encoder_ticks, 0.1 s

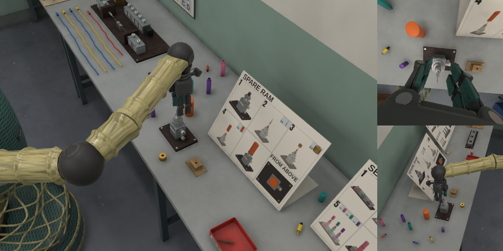R joints 113 27 79 82 110 93 -137, 826 -54 164, 0 1 -100, 19 -98 -1, 44. Torso joints 407. Base. Camera 702 -1033 1130, 10 67 -74, 99 -15 0
3334,2350,2952,2979,3304,3104,487,44,407,0,0,2048

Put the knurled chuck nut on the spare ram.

3352,2346,2961,2963,3318,3128,474,44,407,0,0,2048
